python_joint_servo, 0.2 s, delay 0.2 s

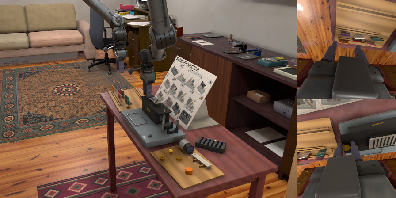R joints 16 -1 -68 62 -36 -65 111, 261 78 121, 0 0 -100, -18 -98 0, 28. L joints 8 63 -56 94 -45 -30 82, 267 398 171, 0 0 -100, -27 -96 0, 59. Torso joints 728. Base. Camera -540 -1175 718, 50 77 -39, 84 -54 1
right.servo_j([0.283, -0.018, -1.190, 1.082, -0.630, -1.134, 1.943])
right.gripper.move(0.028)
left.servo_j([0.143, 1.091, -0.969, 1.640, -0.791, -0.523, 1.425])
left.gripper.move(0.059)
torso.move(0.728)
base.move(0.000, 0.000, 0.000)

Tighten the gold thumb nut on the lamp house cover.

right.servo_j([0.466, -0.041, -1.439, 1.016, -0.855, -0.943, 1.485])
